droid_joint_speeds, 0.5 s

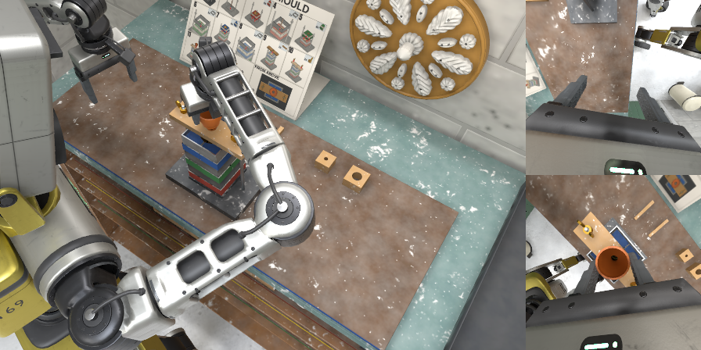R joints 104 14 -83 92 -76 82 3, 419 59 1120, 7 29 -95, 97 -23 0, 53. L joints 112 70 -83 130 -66 106 -25, 299 260 1113, -1 0 -100, -100 -4 1, 90. Torso joints 436. Base. Camera 96 -516 1893, 34 42 -84, 78 -62 0

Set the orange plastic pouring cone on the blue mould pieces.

[-0.05, 0.01, -0.03, 0.04, -0.05, -0.05, 0.01, 0.62, 0.00, 0.00, 0.00, 0.00, 0.00, 0.00, 0.00, 0.18, 0.000, 0.000, 0.000, 0.000]
